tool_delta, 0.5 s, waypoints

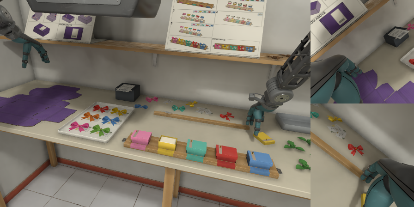R 438 416 712, -2 100 -9, 20 9 98, 83, tips 15 -2 124, 24 96 126, 7 96 126, -10 40 66. L -545 227 900, 1 100 1, -39 1 -92, 96, tips 15 12 123, 21 -106 124, 4 -106 125, -13 -107 122. Base. Camera 476, 2 41 91, 100 -5 0

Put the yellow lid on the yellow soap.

R430514516491498449499t500500500i500500500m500500500r500500499 L500500500 B500500500
